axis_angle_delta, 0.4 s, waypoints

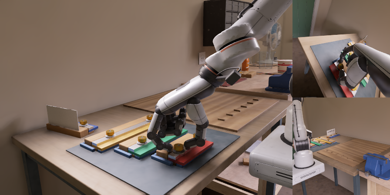R 305 383 33, 0 -1 -100, 87 50 -1, 13, tips 15 42 155, 35 89 157, 9 63 98, -14 58 88, -31 58 79. Camera -38 858 317, 67 -71 -24, -73 -68 -4

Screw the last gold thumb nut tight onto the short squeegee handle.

position: 0.0 0.0 0.0; gripper: 0.0; thumb: -0.2 1.3 -0.2; index: 0.1 -1.2 -0.3; middle: 0.0 0.0 -0.1; ring: 0.0 0.0 0.0; little: 0.1 0.0 0.0
